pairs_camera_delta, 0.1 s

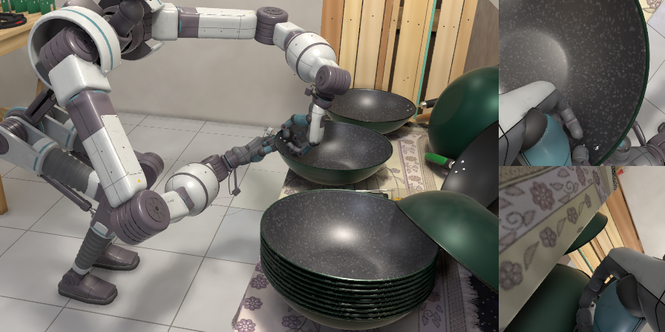R 111 -81 1735, 77 -26 -58, 43 -46 78, 0, tips 24 46 133, 27 69 136, 9 56 78. L 118 -81 1734, -76 29 58, -40 -92 -6, 3, tips 24 -41 133, 27 -76 135, 9 -54 93. Base. Camera 1347, 2 -89 -46

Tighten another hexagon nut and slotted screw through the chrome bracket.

R: position x=+0 y=+0 z=+0 thumb thumb_x=+1 thumb_y=+5 thumb_z=-3 index index_x=+1 index_y=-6 index_z=-3 middle middle_x=+0 middle_y=+0 middle_z=+0 | L: position x=-1 y=-1 z=+0 rotation rx=+7.5 ry=-2.3 rz=-5.1 grip=+1 thumb thumb_x=+0 thumb_y=+0 thumb_z=+0 index index_x=+0 index_y=+1 index_z=+0 middle middle_x=+0 middle_y=+0 middle_z=+0 | base forward=+0 left=+0 turn_left=+0.0
